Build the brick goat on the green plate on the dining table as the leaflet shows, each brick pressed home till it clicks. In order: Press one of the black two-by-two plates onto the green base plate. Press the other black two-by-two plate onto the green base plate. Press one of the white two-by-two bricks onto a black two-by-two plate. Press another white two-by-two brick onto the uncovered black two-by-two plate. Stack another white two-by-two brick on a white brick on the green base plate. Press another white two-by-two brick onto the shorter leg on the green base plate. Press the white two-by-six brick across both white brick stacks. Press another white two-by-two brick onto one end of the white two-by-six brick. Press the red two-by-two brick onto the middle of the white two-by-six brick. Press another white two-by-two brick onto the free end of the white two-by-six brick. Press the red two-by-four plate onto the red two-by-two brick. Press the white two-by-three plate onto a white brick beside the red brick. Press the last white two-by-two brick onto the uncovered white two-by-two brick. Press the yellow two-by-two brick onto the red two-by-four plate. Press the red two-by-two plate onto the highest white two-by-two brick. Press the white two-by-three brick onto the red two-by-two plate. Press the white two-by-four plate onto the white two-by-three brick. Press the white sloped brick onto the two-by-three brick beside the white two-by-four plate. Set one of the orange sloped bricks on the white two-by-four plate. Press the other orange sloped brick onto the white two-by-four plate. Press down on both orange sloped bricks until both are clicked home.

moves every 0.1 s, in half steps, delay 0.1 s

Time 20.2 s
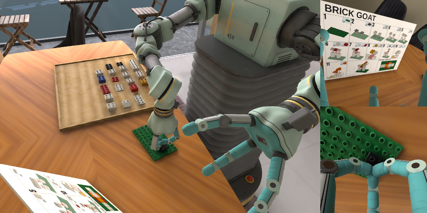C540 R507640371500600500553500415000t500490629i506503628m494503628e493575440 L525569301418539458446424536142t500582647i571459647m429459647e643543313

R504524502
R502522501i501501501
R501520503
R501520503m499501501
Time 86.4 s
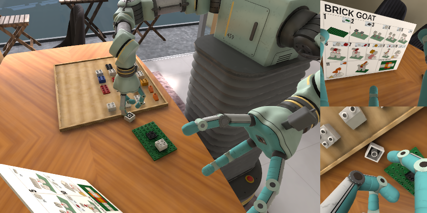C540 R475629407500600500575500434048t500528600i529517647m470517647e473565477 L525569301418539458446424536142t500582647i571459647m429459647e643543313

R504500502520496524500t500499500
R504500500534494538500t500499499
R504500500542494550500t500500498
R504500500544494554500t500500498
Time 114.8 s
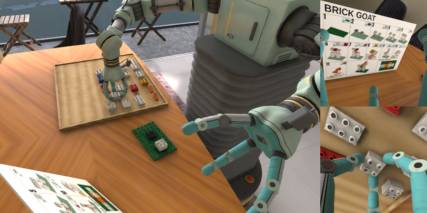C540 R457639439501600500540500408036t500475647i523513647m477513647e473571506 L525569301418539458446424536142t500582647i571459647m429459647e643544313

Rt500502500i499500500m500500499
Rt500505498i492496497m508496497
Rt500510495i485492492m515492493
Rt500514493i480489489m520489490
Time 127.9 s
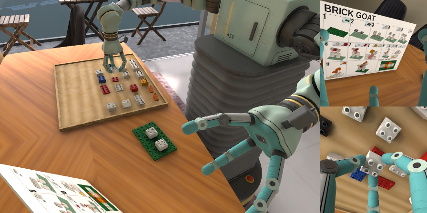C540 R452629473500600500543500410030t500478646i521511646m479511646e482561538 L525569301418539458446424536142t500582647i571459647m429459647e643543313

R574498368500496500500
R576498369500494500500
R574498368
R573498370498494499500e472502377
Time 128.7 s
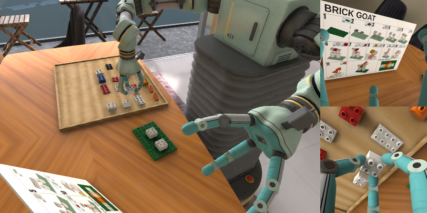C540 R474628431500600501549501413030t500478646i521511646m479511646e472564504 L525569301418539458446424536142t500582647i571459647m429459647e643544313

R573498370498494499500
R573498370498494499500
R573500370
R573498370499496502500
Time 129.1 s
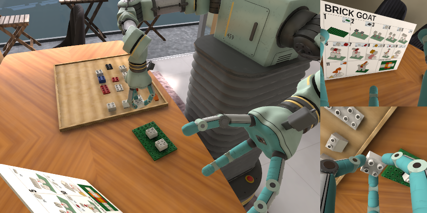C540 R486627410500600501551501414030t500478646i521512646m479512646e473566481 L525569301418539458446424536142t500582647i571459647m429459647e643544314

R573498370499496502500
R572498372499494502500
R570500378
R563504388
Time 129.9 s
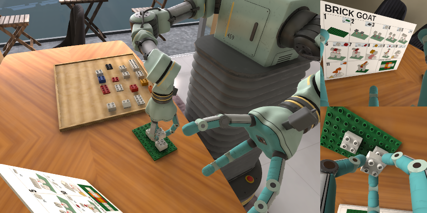C540 R506629373500600501555501416030t500478646i521512646m479512646e489567442 L525569301418539458446424536142t500582647i571459647m429459647e643543313

R508520492
hold
hold
R501502503
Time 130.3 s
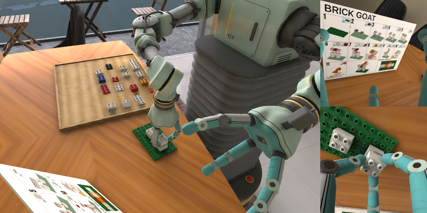C540 R507632371500600501555501416030t500478646i521512646m479512646e491569440 L525569301418539458446424536142t500582647i571459647m429459647e643543313

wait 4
R500500504
hold
hold
Ri481493491m519492491
hold
hold
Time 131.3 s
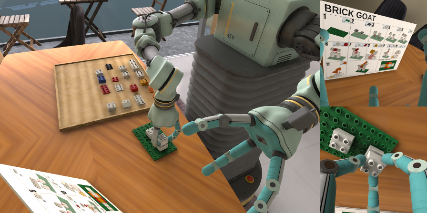C540 R507632371500600501555501416030t500478645i521512646m479512646e491569440 L525569301418539458446424536142t500582647i571459647m429459647e643543313

R501504503
R502508501497498501500
hold
R501508503
R498506504
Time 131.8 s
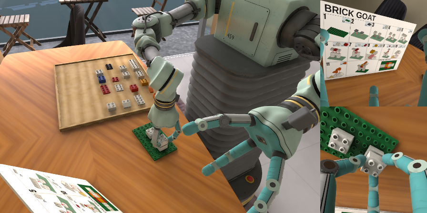C540 R507632371500600500555500417030t500478645i521512646m479512646e491570440 L525569301418539458446424536142t500582647i571459647m429459647e643543313

R496506505
R499504506
R502506505
hold
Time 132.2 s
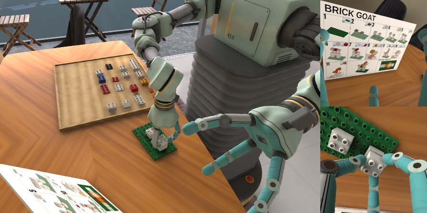C540 R507633371500600500555500417030t500479645i521512646m479512646e491570440 L525569301418539458446424536142t500582647i571459647m429459647e643543313

R501508503
R501514503
R501520503
R501522503
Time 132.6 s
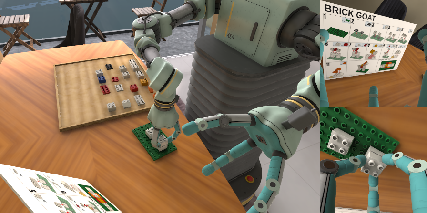C540 R507633371499600499555500417030t500479645i521512646m479512646e491570440 L525569301418539458446424536142t500582647i571459647m429459647e643543313

R501522503
hold
hold
R501514503
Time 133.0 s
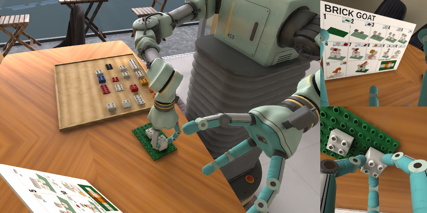C540 R507634371499600499555500417030t500479645i521512646m479512646e491571440 L525569301418539458446424536142t500582647i571459647m429459647e643543313

R501510503
R501506503
R501504503t500510496i482492492m519493491
hold
R501504503
hold
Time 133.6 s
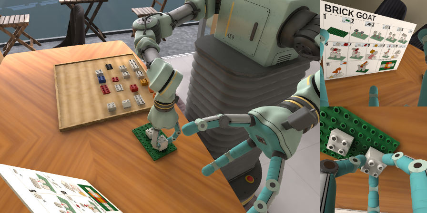C540 R507634371500600499555500417030t500479645i521512646m479512646e491571440 L525569301418539458446424536142t500582647i571459647m429459647e643543313

hold
Rt500505498i490496496m510496496
Rt500499500i499500500m501500500
Rt500498500i501501500m499501500
Rt500497500i502501500m498501500
Rt500497500i503502500m497502500
Rt500497500
hold
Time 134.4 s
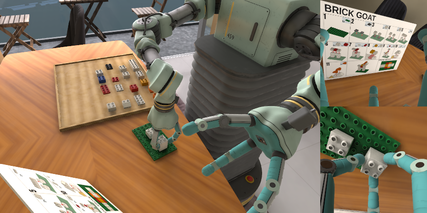C540 R507634371500600500555500417039t500474645i525514646m476514646e491571440 L525569301418539458446424536142t500582647i571459647m429459647e643543313

Rt500497500
Rt500497501m499501500
R501498503t500497501i501501500
Rt500498501
hold
R501490503t500499500
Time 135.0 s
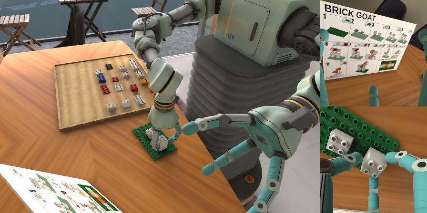C540 R507634371500600500555500417044t500471646i526515646m474515646e491571440 L525569301418539458446424536142t500582647i571459647m429459647e643543313

R501474503
R492454509500502500500
R476442527
R450446550500504500500
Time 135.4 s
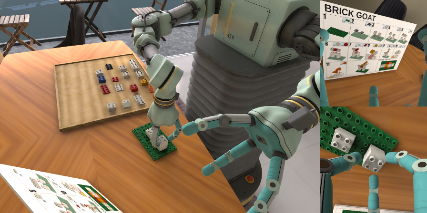C540 R506630372499600500555500416044t500470646i526515646m474515646e491569441 L525569301418539458446424536142t500582647i571459647m429459647e643543313

R427464573500506500500
R408482589500508500500
R399496598501510498500
R398502602501510498500
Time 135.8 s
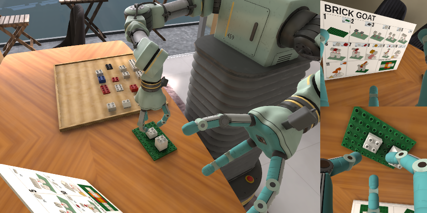C540 R494624383499600499552500415044t500470646i526515646m474515646e483564451 L525569301418539459446424536142t500582647i571459647m429459647e643543313

R398504602500512500500
R398506602502510501500
R396506601502512501500
R397506599502510501500
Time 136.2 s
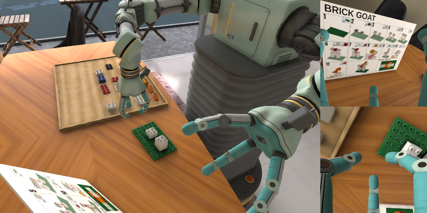C540 R478624399500600500547500412044t500470646i526515646m474515646e476563467 L525569301418539459446424536142t500582647i571459647m429459647e643544314

R400506596500510500500
R412508589500508500500
R424512576500506500500
R442518558
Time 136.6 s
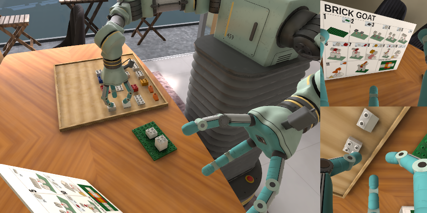C540 R462625413500600500542500409044t500470646i526515646m474515646e472562482 L525569301418539458446424536142t500582647i571459647m429459647e643544314

R460524542
R478524525
hold
hold
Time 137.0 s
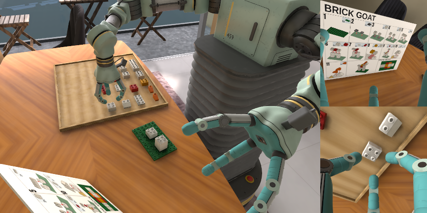C540 R455628420500600500541500409044t500470646i526515646m474515646e472563488 L525569301418539458446424536142t500582647i571459647m429459647e643544314

R498504504
hold
hold
R501518503500502500500
R501536503
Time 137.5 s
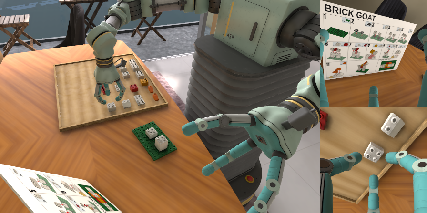C540 R455629420500600500541500409044t500470646i526515646m474515646e472564488 L525569301418539458446424536142t500582647i571459647m429459647e643544314

R501552503
R501554503
R501546503
R501534503
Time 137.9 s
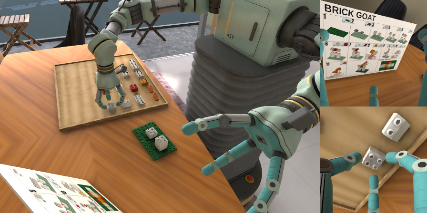C540 R455636420500600501540500409044t500470646i526515646m474515646e472568488 L525569301418539458446424536142t500582647i571459647m429459647e643544314

R501522503
hold
hold
hold
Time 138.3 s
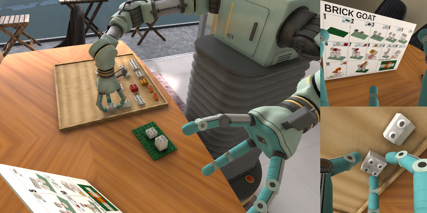C540 R455639420500600500541500409044t500470646i526515646m474515646e473571487 L525569301418539458446424536142t500582647i571459647m429459647e643544314

hold
Rt500504500i497498500m503498500
hold
Rt500504500m503498500
Rt500504500i497498500m503498500
Rt500504500i497498500m503498500
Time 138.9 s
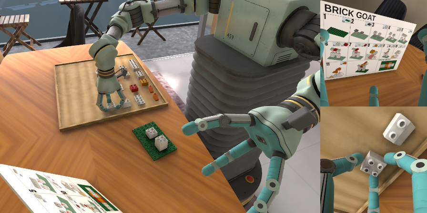C540 R455640420500600500541500409038t500474646i524514646m477514646e473571487 L525569301418539458446424536142t500582647i571459647m429459647e643544314

Rt500504500i497498500m504498500
Rt500501500i499500500m501500500
Rt500505498i493496497m507496497
Rt500510496i486492494m514492494
Rt500514494i482490491m518490491
Ri483491492
hold
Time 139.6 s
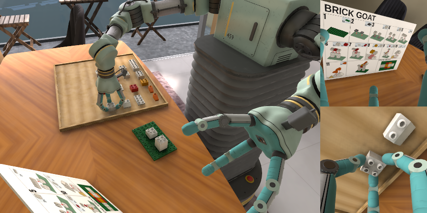C540 R455640420500600500541500409031t500478646i521512646m479512646e473571487 L525569301418539458446424536142t500582647i571459647m429459647e643544314

Rt500512495
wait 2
R502484501
R504464500
R519444486
R539436469500498500500
R569446447500494500500
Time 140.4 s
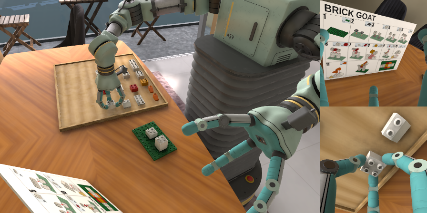C540 R455636420500600500540500409031t500478646i521512646m479512646e472568487 L525569301418539458446424536142t500582647i571459647m429459647e643544314

R592460426500490500500
R606476415500488500500
R613482409500486500500
R613484409500486500500
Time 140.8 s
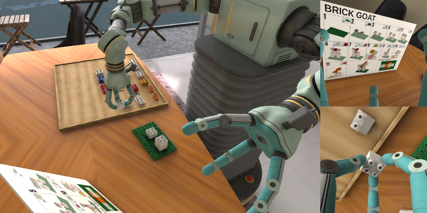C540 R468627409500600500544500410031t500478646i521512646m479512646e473564479 L525569301418539458446424536142t500582647i571459647m429459647e643544314

R613486409500484500500
R609490414500486500500
R602498420500488500500
R582514435498492499500
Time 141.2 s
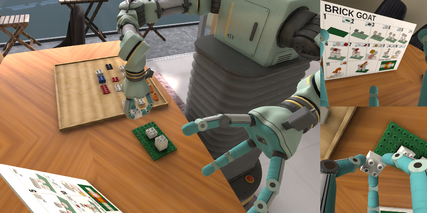C540 R486625394499600501552501414031t500478646i521512646m479512646e477563464 L525569301418539458446424536142t500582647i571459647m429459647e643544313

R561530454498494499500
R534540476
R517538490
R505526498
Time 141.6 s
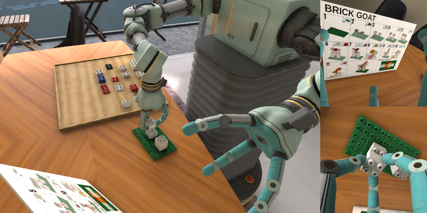C540 R497628385500600501555501416031t500478646i521512646m479512646e482566454 L525569301418539458446424536142t500582647i571459647m429459647e643543313

hold
hold
Ri483493492m517492492
hold
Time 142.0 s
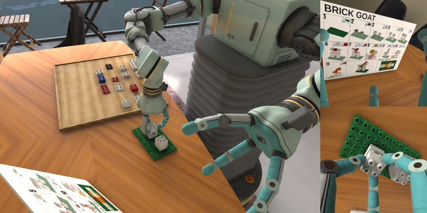C540 R498631384500600500555500417031t500478646i521512646m479512646e483568453 L525569301418539458446424536142t500582647i571459647m429459647e643543313

hold
R503504503499500502500
R506508502499498502500
R506510502
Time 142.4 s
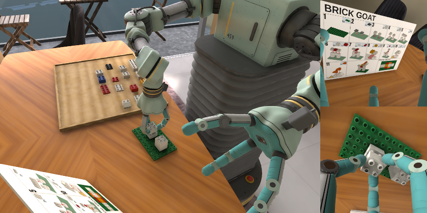C540 R498632384499600500555500417031t500478646i521512646m479512646e483569453 L525569301418539458446424536142t500582647i571459647m429459647e643543313

R504510502
R498508504
R496506505
R499504506
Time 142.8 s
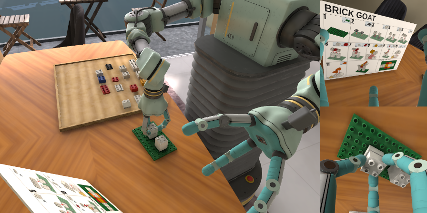C540 R498633384499600500556501417031t500479646i521512646m479512646e483569453 L525569301418539458446424536142t500582647i571459647m429459647e643543313

R502504505
R503506503
R501508503
R501514503
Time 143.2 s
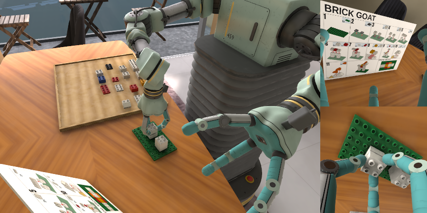C540 R498633385499600500556501417031t500479646i521513646m479512646e483569453 L525569301418539458446424536142t500582647i571459647m429459647e643543313

R501520503t500511495i483492492m518493492
R501522503
R501522503
hold
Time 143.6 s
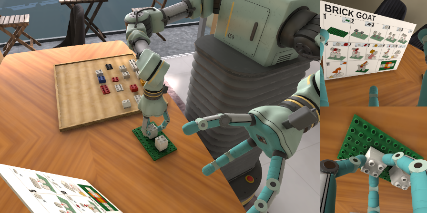C540 R498634385499600500556500417030t500479645i521512645m479512646e483570453 L525569301418539458446424536142t500582647i571459647m429459647e643543313

hold
R501512503
R501510503
R501506503
R501502503
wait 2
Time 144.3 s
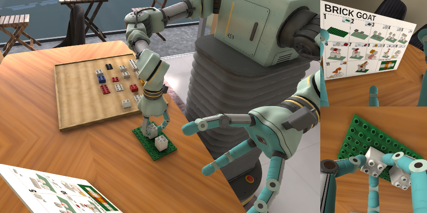C540 R498634385499600500556500417030t500479645i521512645m480512646e483570453 L525569301418539458446424536142t500582647i571459647m429459647e643543313

hold
Rt500505498i491496497m509496497
Rt500500499i499500500m501500500
Rt500499500i501501500m499501500
Rt500498500i502501500m498501500
Rt500497500i503502500m497502500
Rt500490500i507504500m493504500
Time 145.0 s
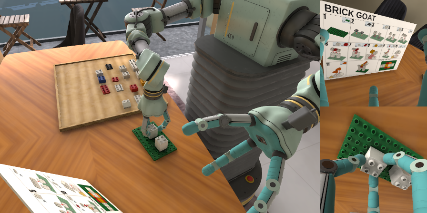C540 R498634385499600500556500417035t500477645i523513646m477513646e483570453 L525569301418539458446424536142t500582647i571459647m429459647e643543313

Rt500489501i508505501m492505500
Ri505503501m494503500
hold
hold
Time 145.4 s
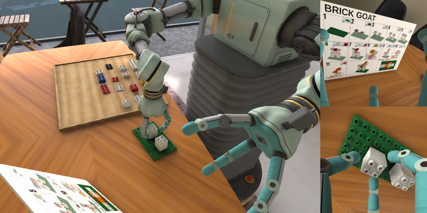C540 R498634385499600500556501417051t500467646i530517646m471517646e483570453 L525569301418539458446424536142t500582647i571459647m429459647e643543313

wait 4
R501490503
R501470503
R498450519500498500500
R491438546500492500500
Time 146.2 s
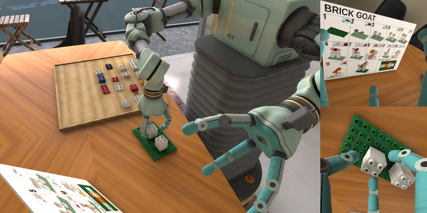C540 R498633385499600500556501417054t500465646i531518647m469517646e483569453 L525569301418539458446424536142t500582647i571459647m429459647e643543313

R484446582500482500500t500499500
R476464616500472500500
R473484639500464500500
R471496649501458498500
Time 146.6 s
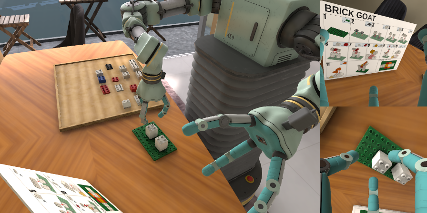C540 R496624395499600500562501422055t500465646i531518647m469517646e477563463 L525569301418539459446424536142t500582647i571459647m429459647e643543313

R470502652501454498500
R470504652503450499500
R470504652502446501500
R470504652502444501500
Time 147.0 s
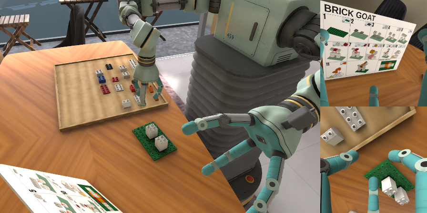C540 R491623418499600499579500439055t500464646i531518647m469517646e472560486 L525569301418539459446424536142t500582647i571459647m429459647e643544314

R470504652501442498500
R471504653501440498500
R471504653501440498500
R471504653502440501500
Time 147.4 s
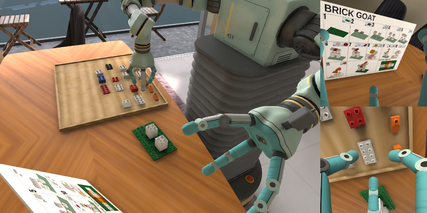C540 R485624442499600499594500467055t500464646i531518647m469517646e472557511 L525569301418539459446424536142t500582647i571459647m429459647e643544313

R470504652502442501500
R470506650502444501500
R470506650501446498500
R470504650500448500500
